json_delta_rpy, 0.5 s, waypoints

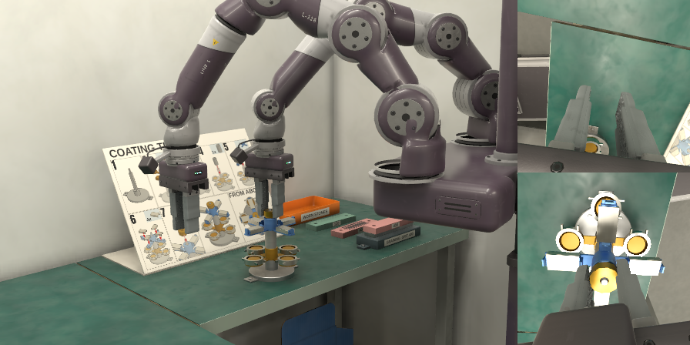R 398 133 142, 0 0 -100, -100 -4 0, 27. L 439 351 158, -1 0 -100, 98 -20 -1, 28. Base. Camera -444 1281 519, 59 -78 -20, -80 -60 -3

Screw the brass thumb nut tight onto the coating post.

{"right": {"position": {"x": 0.1, "y": 1.6, "z": 0.3}, "rotation": {"roll": 0.4, "pitch": -0.2, "yaw": -34.6}, "grip": 0.39}, "left": {"position": {"x": 0.0, "y": 0.1, "z": 0.0}, "rotation": {"roll": 0.0, "pitch": -0.1, "yaw": -0.5}}, "base": {"forward": 0.0, "left": -0.4, "turn_left": 0.0}}
